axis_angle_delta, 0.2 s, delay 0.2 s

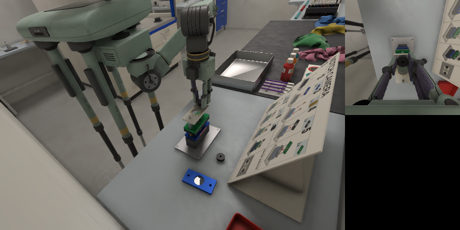R 520 -77 173, 0 0 -100, 98 -18 0, 26. Base. Camera 722 -529 532, -46 62 -64, 86 48 -16

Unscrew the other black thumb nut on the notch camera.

position: 0.0 0.0 -0.1; rotation: 0.00 -0.16 0.99 0.2; gripper: 3.6
base: 0.0 0.0 0.0
